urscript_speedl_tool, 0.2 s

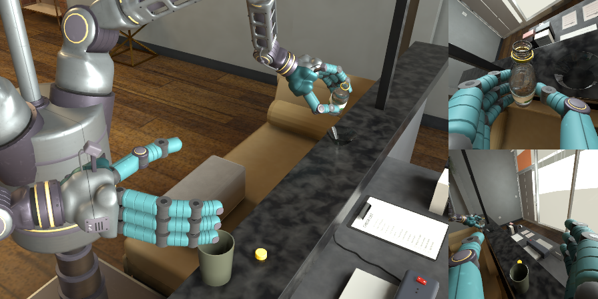R -72 530 718, 93 7 37, 36 12 -93, 202, tips 0 -119 232, 37 116 235, 0 116 235, -37 116 235. L 427 755 1552, 80 58 12, -33 60 -73, 55, tips 0 42 231, 37 -36 234, 0 -42 234, -37 -37 234. Camera 874, 0 54 84, 100 0 0

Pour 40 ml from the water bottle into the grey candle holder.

speedl(in_tool([0.000, 0.000, 0.000, 0.00, 0.00, 0.00]), a=5) # right
rq_move(0) # right
set_thumb([0.000, 0.000, 0.000]) # right
set_index([0.000, 0.000, 0.000]) # right
set_middle([0.000, 0.000, 0.000]) # right
set_ring([0.000, 0.000, 0.000]) # right
speedl(in_tool([0.001, 0.006, 0.030, -0.03, -0.02, 0.54]), a=5) # left
rq_move(204) # left
set_thumb([0.000, 0.000, 0.000]) # left
set_index([0.000, 0.000, 0.000]) # left
set_middle([0.000, 0.000, 0.000]) # left
set_ring([0.000, 0.000, 0.000]) # left
